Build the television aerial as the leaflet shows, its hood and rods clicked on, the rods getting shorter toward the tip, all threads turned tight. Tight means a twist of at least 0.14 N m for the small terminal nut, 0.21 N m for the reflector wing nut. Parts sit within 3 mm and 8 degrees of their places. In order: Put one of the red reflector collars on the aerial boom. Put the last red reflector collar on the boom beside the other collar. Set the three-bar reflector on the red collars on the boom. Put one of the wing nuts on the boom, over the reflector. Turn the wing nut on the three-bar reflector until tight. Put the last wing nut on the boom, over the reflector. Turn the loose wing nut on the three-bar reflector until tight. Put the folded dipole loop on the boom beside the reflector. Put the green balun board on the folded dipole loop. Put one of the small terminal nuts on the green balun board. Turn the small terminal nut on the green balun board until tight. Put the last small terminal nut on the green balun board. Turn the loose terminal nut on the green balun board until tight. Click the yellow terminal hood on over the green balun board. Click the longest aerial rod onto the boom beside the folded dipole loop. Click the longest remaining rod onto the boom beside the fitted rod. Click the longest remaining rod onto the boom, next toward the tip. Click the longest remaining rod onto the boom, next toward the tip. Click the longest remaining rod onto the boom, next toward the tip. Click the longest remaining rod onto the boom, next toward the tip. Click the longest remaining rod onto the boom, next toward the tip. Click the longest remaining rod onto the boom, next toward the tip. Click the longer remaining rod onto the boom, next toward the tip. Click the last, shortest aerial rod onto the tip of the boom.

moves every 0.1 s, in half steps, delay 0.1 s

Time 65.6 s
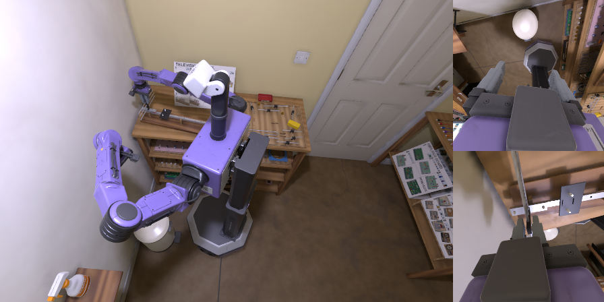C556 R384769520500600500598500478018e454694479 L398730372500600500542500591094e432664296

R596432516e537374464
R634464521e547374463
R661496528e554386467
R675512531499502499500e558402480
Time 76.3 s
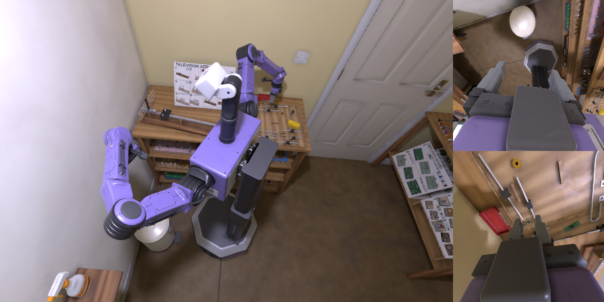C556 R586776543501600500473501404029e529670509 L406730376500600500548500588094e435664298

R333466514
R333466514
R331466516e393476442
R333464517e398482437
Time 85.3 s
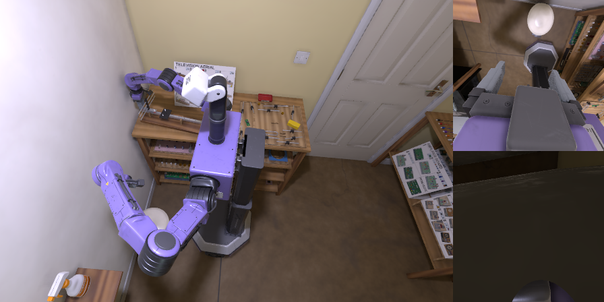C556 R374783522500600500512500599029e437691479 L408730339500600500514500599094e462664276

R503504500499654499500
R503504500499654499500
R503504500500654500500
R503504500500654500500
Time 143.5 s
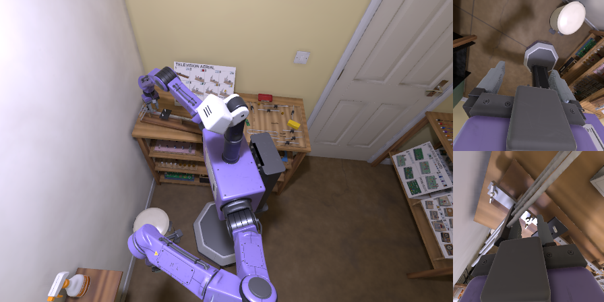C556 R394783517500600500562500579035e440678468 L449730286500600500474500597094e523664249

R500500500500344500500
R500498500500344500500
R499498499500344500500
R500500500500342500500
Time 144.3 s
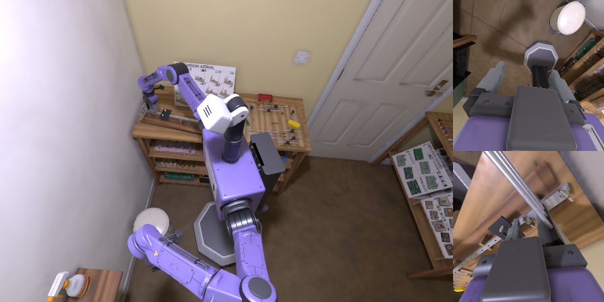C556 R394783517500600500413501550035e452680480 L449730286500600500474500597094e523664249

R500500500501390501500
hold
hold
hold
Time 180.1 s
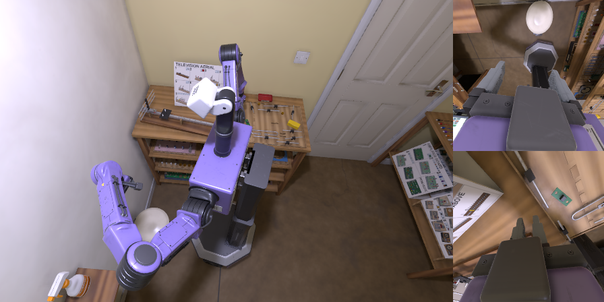C556 R534785524500600500584500446020e511658487 L406730342500600500531500595094e451663268

B504500459
L500500497 B503500472
R497498500 B501500486
R496498499
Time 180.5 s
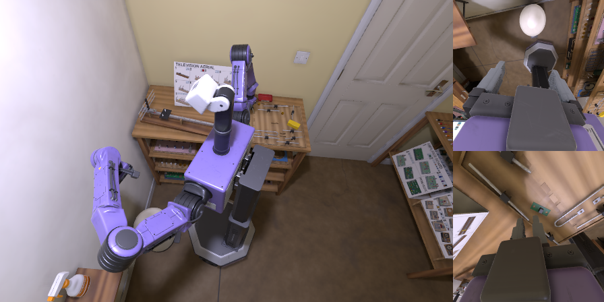C556 R549785522500600500578500437020e524658488 L402730354500600500541500591094e437663278

hold
L500500497
hold
hold
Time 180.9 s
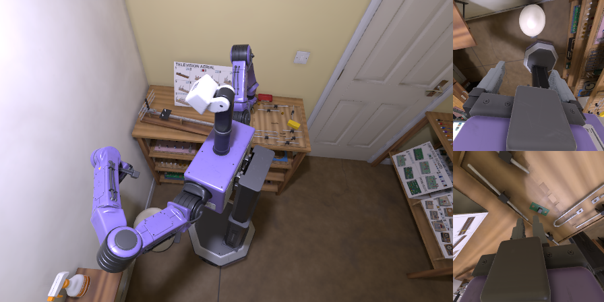C556 R549785522500600500577500437020e524658488 L402730354500600500541500591094e436663278

hold
hold
R520504481500516500505e500502503
R545508460500536500514e500506506
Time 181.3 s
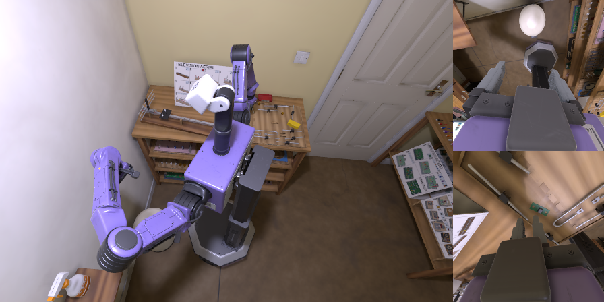C556 R549785522500600500577500437023e524658488 L402730354500600500541500591094e436663278

R578514431500562500500e501514513
R602518410500582500509e507526521
R621520397500594500500e515536530
R626522392500600500507e526548539
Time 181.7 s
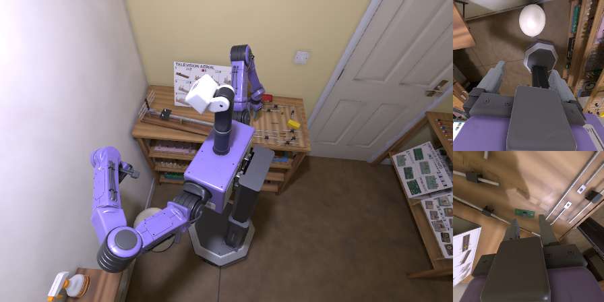C556 R561787511500600500553500415043e524659489 L402730354500600500541500591094e436663278

R622528396500596500500e536560543
R610536407500588497500e546568542
R582544432500562497500e549564533
R550548457e543552525
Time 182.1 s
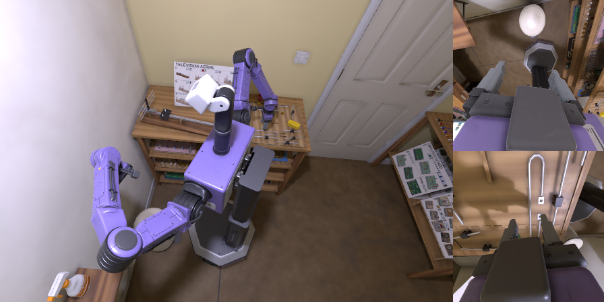C556 R581793494499600500500500400050e531671497 L402730354500600500541500591094e436663278

R524540479e529538516
R510528490e514526512
Re504516507
hold
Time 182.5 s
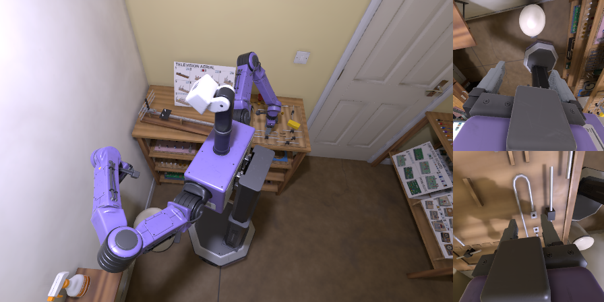C556 R584798492500600500494500400050e535675499 L402730354500600500541500591094e436664278

hold
hold
R497510500
R496520499
R496530499
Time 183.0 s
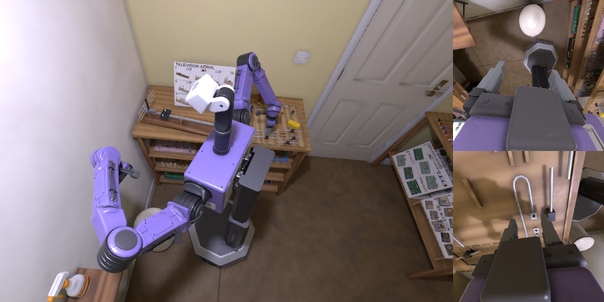C556 R584799492500600500495500400050e535676499 L402730354500600500541500591094e436663278

R499534499
R500528500
R500520500
R501512501
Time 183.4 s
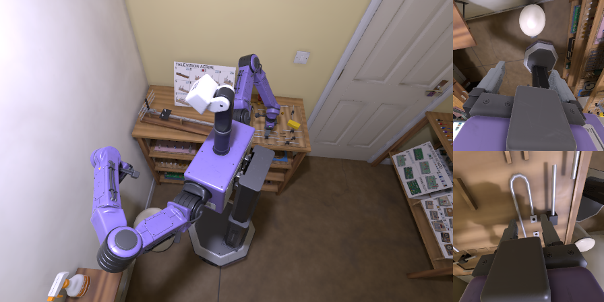C556 R583804491500600500494500400050e537679500 L402730354500600500541500591094e436663278

R500510500
hold
hold
hold
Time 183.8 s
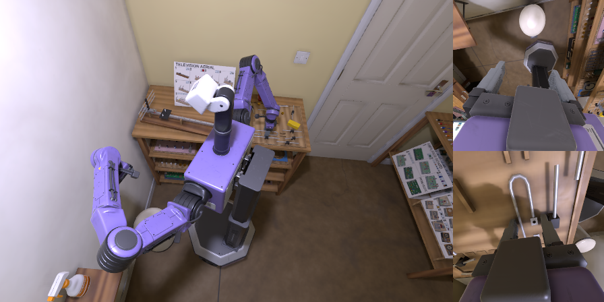C556 R583806491500600500495500400050e538680500 L402730354500600500541500591094e436663278

hold
R500500500500500500460
R500500500500500500460
R500500500500500500460
R500500500500500500490
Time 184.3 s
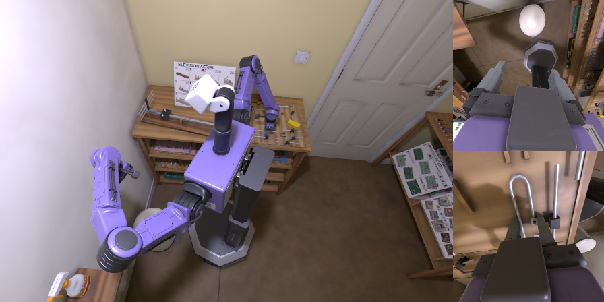C556 R583806491500600500495500400037e539680500 L402730354500600500541500591094e436663278

R500498500500500500490
R500498500500500500490
hold
R500500500
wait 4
R500472500
R494442503500498500500
R470412512500480500500
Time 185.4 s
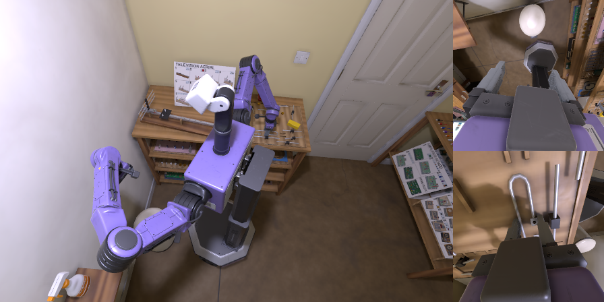C556 R583804492500600500495500400037e537678500 L402730354500600500541500591094e436663278

R440400522500458500500
R402412537500426500500
R372430549499398501500
R352448557499380501500e384438443
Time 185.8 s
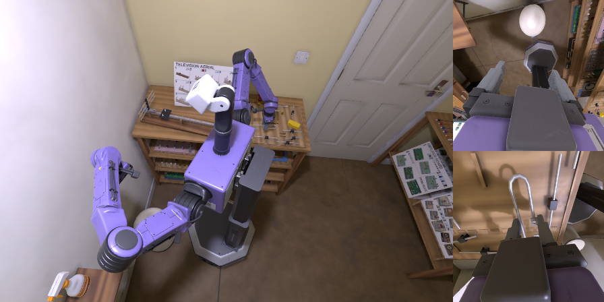C556 R574790495501600501519500402037e522665494 L402730354500600500541500591094e436663278

R343456557499372501500e385448439
R351462550499378501500e398458437
R365468542500390500500e413466439
R395476529499414501500e439476451
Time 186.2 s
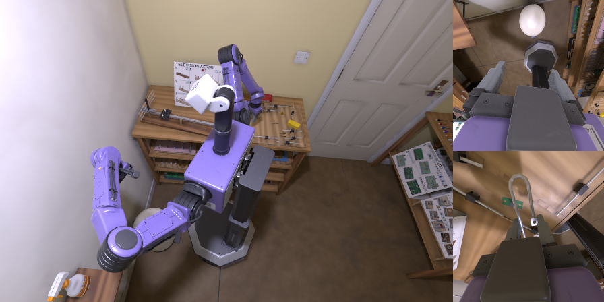C556 R551783504501600500575500434037e505658484 L402730354500600500541500591094e436663278

R419482520500434503500e454484461
R419482514500436503500e460484458
R402478514501424501500
R371472511500402500500
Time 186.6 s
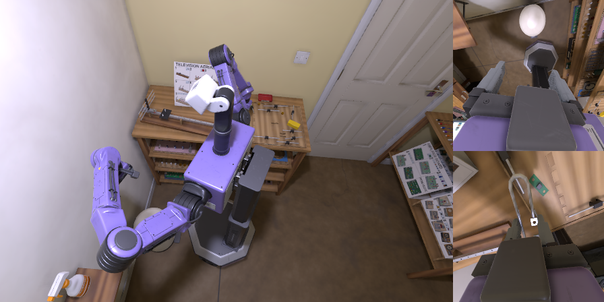C556 R536779508500600500595500469037e497655477 L402730354500600500541500591094e436663278

R349468507500386500500
R334466502500374500500e443478413
R330466500500370500500e450482414
R329466499499368501500e457486419
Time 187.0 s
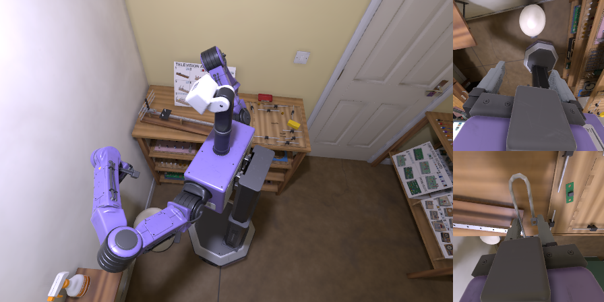C556 R516775509500600500598500520037e490652467 L402730354500600500541500591094e436663278

R329466496499368501500e466490427
R327464497499368501500e474494439
R326464496500368503500e478498452
R326464496500368503500
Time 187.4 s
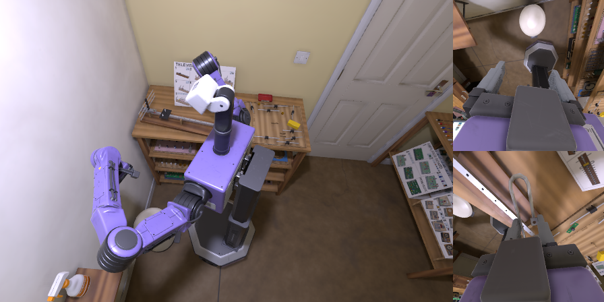C556 R490770508501600500560500580037e484651455 L402730354500600500541500591094e436663278

R326464496500368503500
R326464496499368501500
R327466497500368500500e482516504
R327466497499370501500e477524514
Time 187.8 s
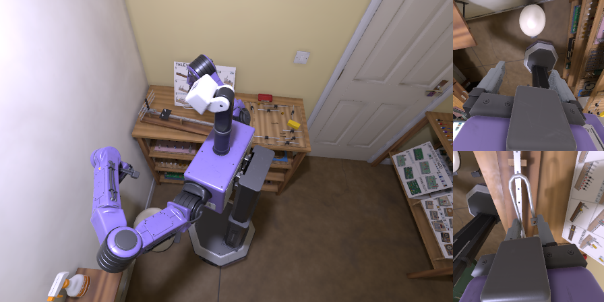C556 R459764508501600500483500599037e480652451 L402730354500600500541500591094e436663278

R326466499500370503500e474530522
R327466497500370503500e471536531
R330472497500374503500
R350498498500392503500
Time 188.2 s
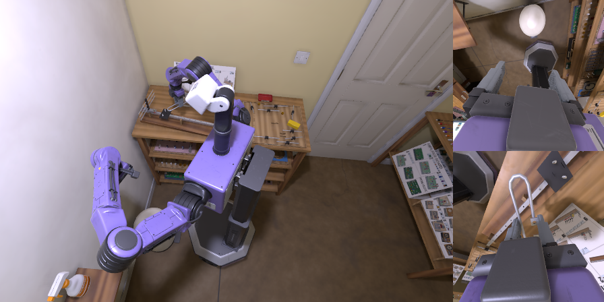C556 R436759507501600500429501570037e477656453 L402730354500600500541500591094e436663278

R376532498500418503500
R417574500500450503500
R452604502
R480610503
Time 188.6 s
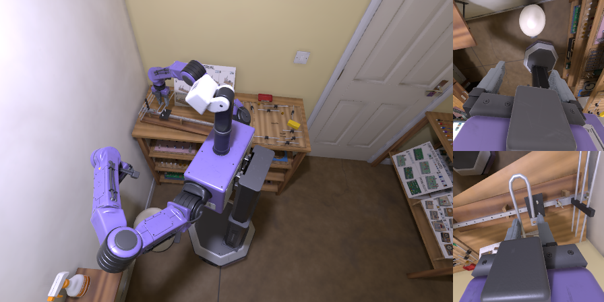C556 R414762506501600500403501526037e470666460 L402730354500600500541500591094e436663278

R494598503e473556512
R501568501
R503542500
hold
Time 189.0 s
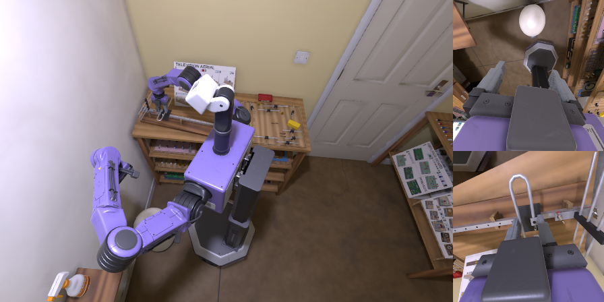C556 R412778507500600499402500522037e465676463 L402730354500600500541500591094e436664278

hold
R501502501
hold
hold
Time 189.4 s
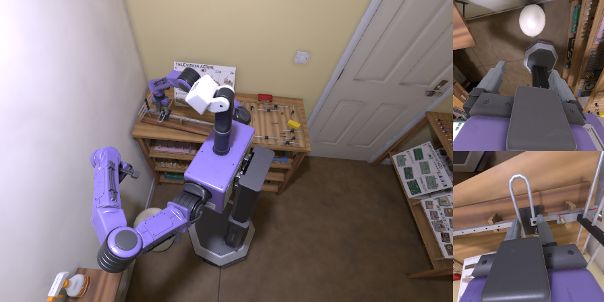C556 R412780506500600500402500522037e465676463 L402730354500600500541500591094e436664278

hold
R500506500
R499512501
R500516503
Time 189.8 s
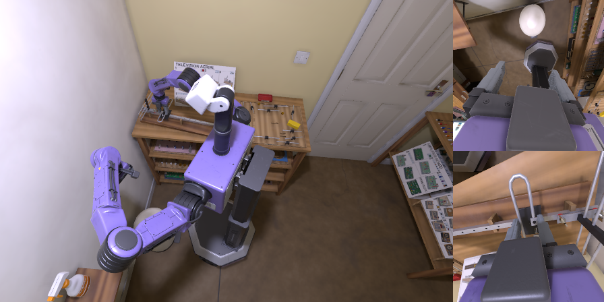C556 R412780507500600500403500522037e465677463 L402730354500600500541500591094e436664278

R500516503
R500516500
R500514500
R500516500
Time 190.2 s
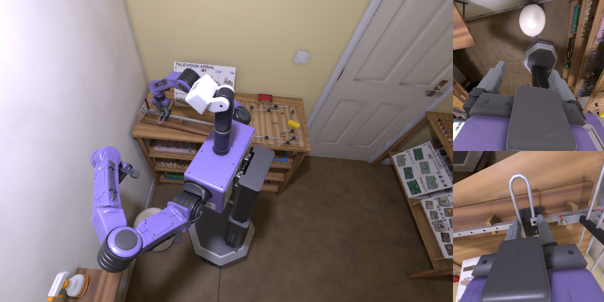C556 R412783507500600500403500522037e464679464 L402730354500600500541500591094e436664278

R500520500
R500524500
R500524500
R500520500
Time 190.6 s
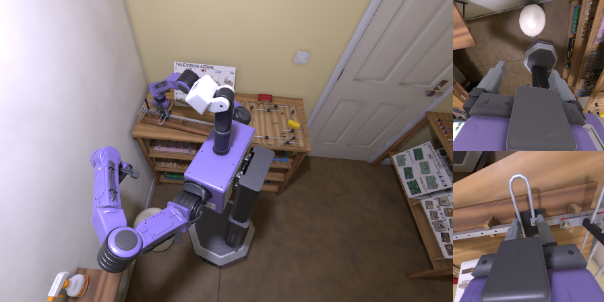C556 R412787507500600500403500522037e463681464 L402730354500600500541500591094e436664278

R500516500
hold
hold
hold
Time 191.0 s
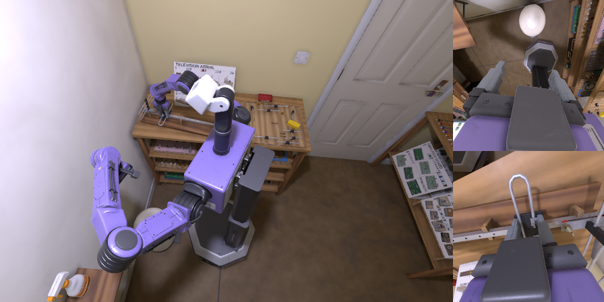C556 R412788507500600500403500522037e463682465 L402730354500600500541500591094e436664278

R500502500501500499510
R500502500501500499509
hold
hold
hold
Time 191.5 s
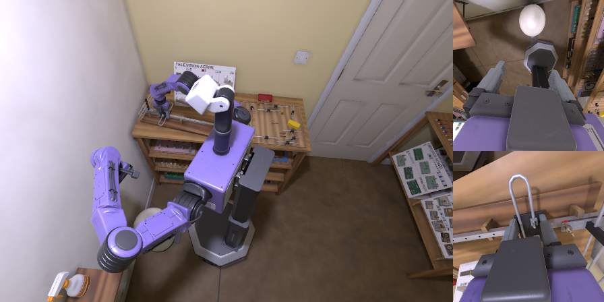C556 R412789507500600500403500522046e463682464 L402730354500600500541500591094e436664278

hold
R503474500
R508448500500502500500
R531428503500512500500
R562428507500526500497
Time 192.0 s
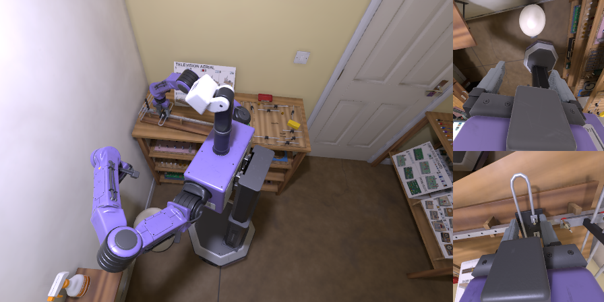C556 R413783507500600501403500524046e464678463 L402730354500600500541500591094e436664278

R602454510500548500500e538424485
R636482514499568499500e540430487
R658506517499584499500e538442494
R668516518499592499497e540452501
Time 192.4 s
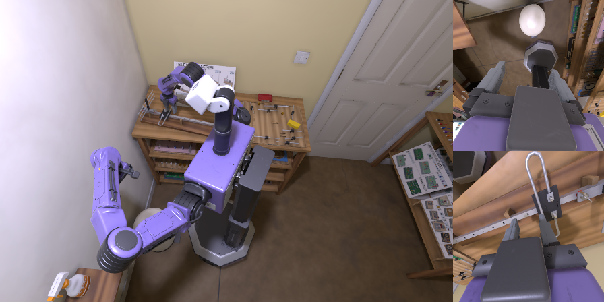C556 R428777509500600501412500547043e469668462 L402730354500600500541500591094e436663278

R671518518500594500500e541460508
R672520517500594500500e541466516
R672520517500594500500
R672520517499594499497
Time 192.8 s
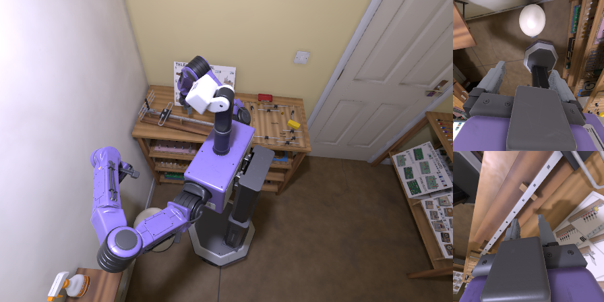C556 R457781512499600501451499587040e477660464 L402730354500600500541500591094e436663278

R671520518499594499500
R671520518499594499500
R671520518499594499500e553494549
R671520516500594497496
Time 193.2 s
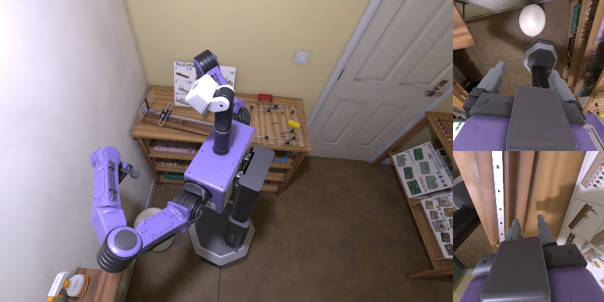C556 R484784515499600500501500600037e486657471 L402730354500600500541500591094e436663278

R671520513500594497500
R671520513500594497500
R671520507500594500500
R671522501500594500497e580514556
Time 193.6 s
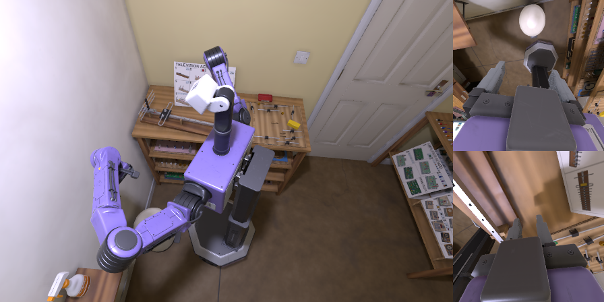C556 R511787518500600500550500587033e497658480 L402730354501600500541500591094e436663278

R671522493500594500500
R670522486500592497500
R662522480500588497500
R646524478500580497500
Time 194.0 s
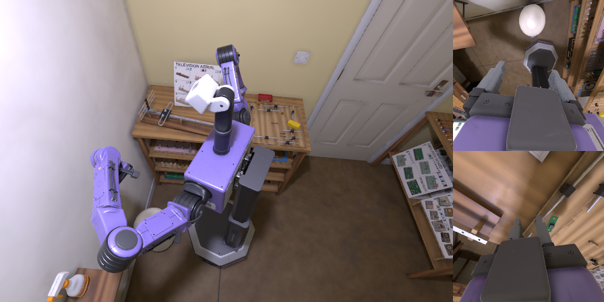C556 R537790516500600500586500551030e511661489 L402730354500600500541500591094e436664278

R609530483500560500500
R572536488500538500500
R537532495
R517522497
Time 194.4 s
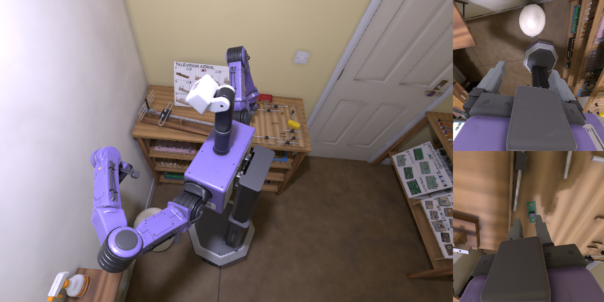C556 R552795514499600500596501526030e521665493 L402730354500600500541500591094e436664278

R507510499500502497500
hold
hold
hold
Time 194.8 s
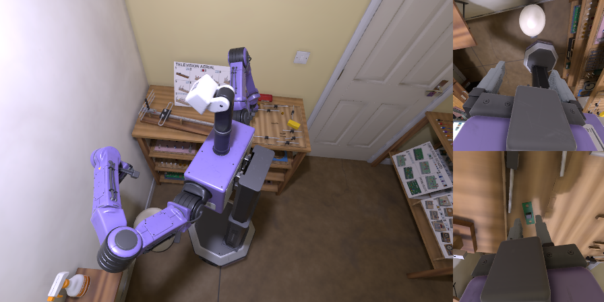C556 R553797514500600500597500525030e522666494 L402730354500600500541500591094e436663278

R500510500e501508507
R500522500e508516511
R503534500e518524516
R501538501e524526516
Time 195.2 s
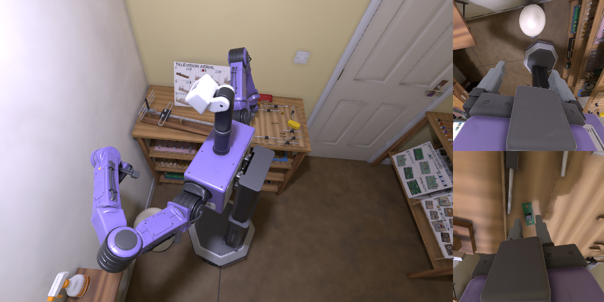C556 R553798514500600500597500526030e522667495 L402730354500600500541500591094e436663278

R501534501e522524515
R500526500e517518512
R500518500e513514507
R499512499e507508504
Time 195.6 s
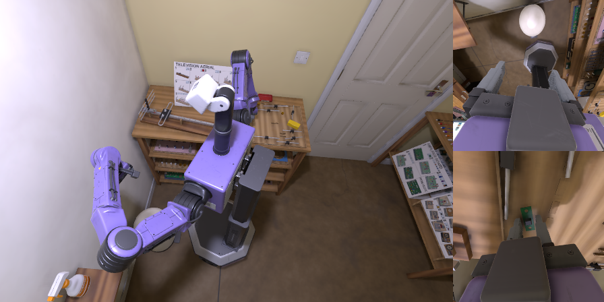C556 R553804514500600500597500526030e525671497 L402730354500600500541500591094e436663278

Re506506503
hold
hold
hold
R500500500500500500470
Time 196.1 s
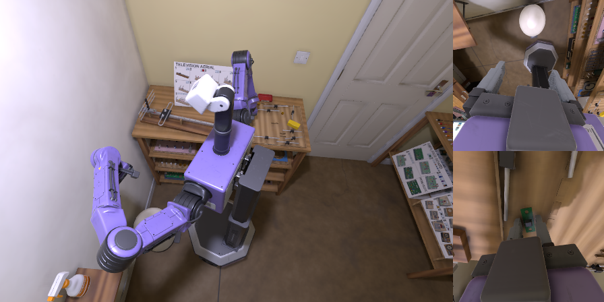C556 R553805514500600500597500526030e526672498 L402730354500600500541500591094e436663278

hold
hold
hold
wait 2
R497472500
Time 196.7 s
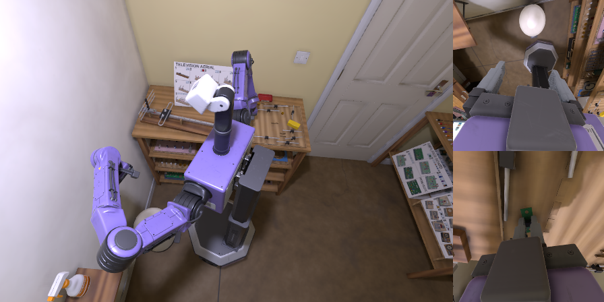C556 R553805514500600500597500526013e526672498 L402730354500600500541500591094e436663278

R492444500
R467418501500502500500
R435412499500506500500
R393428498500510500500e389448443
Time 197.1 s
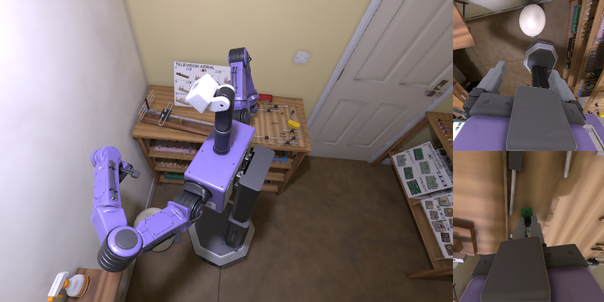C556 R551797514500600500597500525013e522667495 L402730354500600500541500591094e436663278

R360450499500514500500e381464440
R340468499499516501500e375478437
R332478499499516501500e377488433
R329480496499516501500e381496426
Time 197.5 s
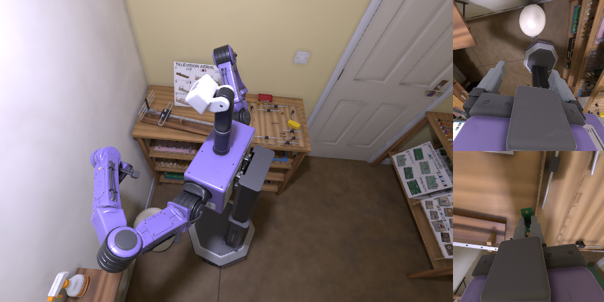C556 R526788514501600501599499517013e499659483 L402730354500600500541500591094e436663278

R326480496499516501500e385502419
R326480496499516501500e394508413
R325480497499516501500e404514412
R325482497500518503500e414520414
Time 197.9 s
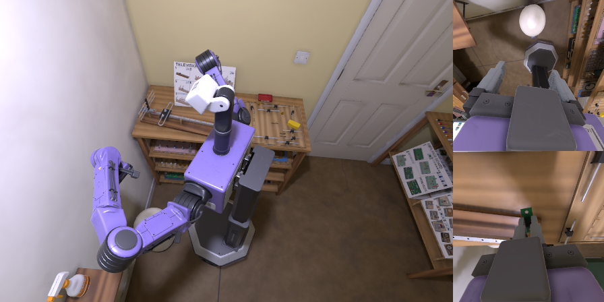C556 R503785514501600500600499509013e485660473 L402730354500600500541500591094e436663278

R325480500500518503500
R325480500500518503500
R325480500499516501500
R325480497499516501500e449536441
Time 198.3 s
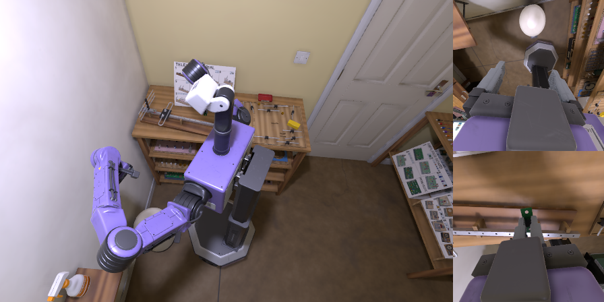C556 R476782514500600500600500499013e472663460 L402730354500600500541500591094e436663278

R326480499500516500500e453542451
R326478499501518501500e460542461
R325478500501518501500e472538485
R326478499500518503500
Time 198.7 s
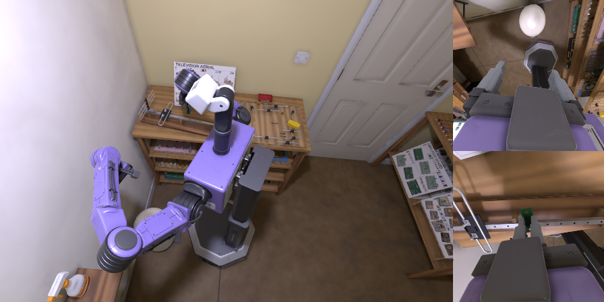C556 R448779513501600500600499490013e464669451 L402730354500600500541500591094e436663278

R327480500500516503500
R339482500500516503500
R356488500501514501500
R392506501
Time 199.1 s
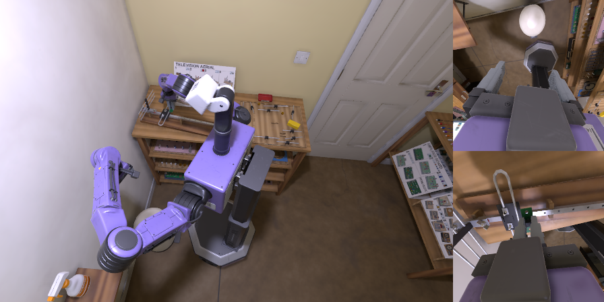C556 R422776513501600500598499482013e460677452 L402730354500600500541500591094e436663278

R431522500501506501500
R466526502
R486520503
R494510503
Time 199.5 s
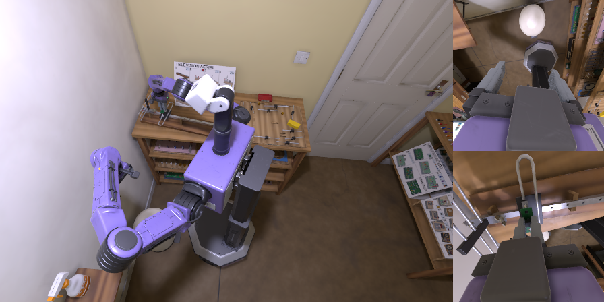C556 R410779513500600500598500478013e458685455 L402730354500600500541500591094e436664278

hold
hold
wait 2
R500504500
R500508500
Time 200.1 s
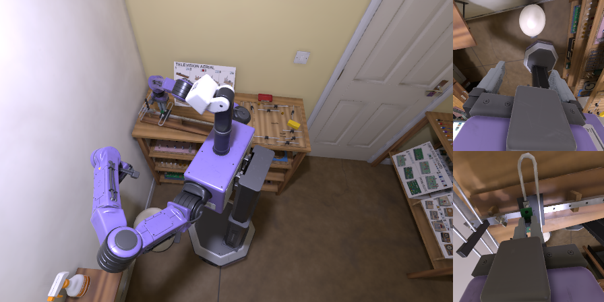C556 R410779513500600501598500478013e458686455 L402730354500600500541500591094e436663278

R500512500
R500514500
R500516500
R501516499
